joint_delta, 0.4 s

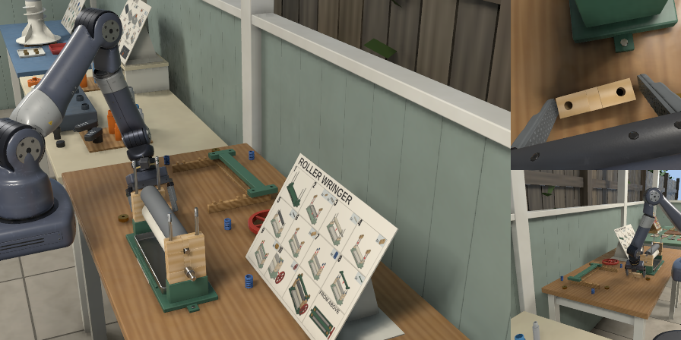R joints -28 56 103 -44 42 -32, 409 67 19, 6 -49 -87, -99 -13 1, 104. Torso joints 532. Base. Camera -2 -1599 898, 36 84 -41, 92 -40 -1

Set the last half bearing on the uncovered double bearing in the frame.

R500500500501501499455 B500500500
